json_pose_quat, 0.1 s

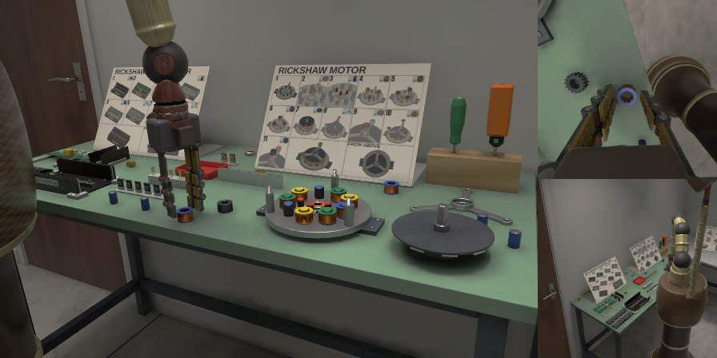R 31 -465 37, 0 0 -100, -58 82 0, 43. Base. Camera -817 -548 361, 94 -11 -32, -13 -99 -5
{"arm": {"position": [0.031, -0.465, 0.037], "rotation": [0.003, 0.302, -0.953, 0.000], "gripper": 0.043}, "base": [0.000, 0.000, 0.000]}

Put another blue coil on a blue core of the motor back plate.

{"arm": {"position": [0.031, -0.466, 0.033], "rotation": [0.003, 0.302, -0.953, 0.001]}}
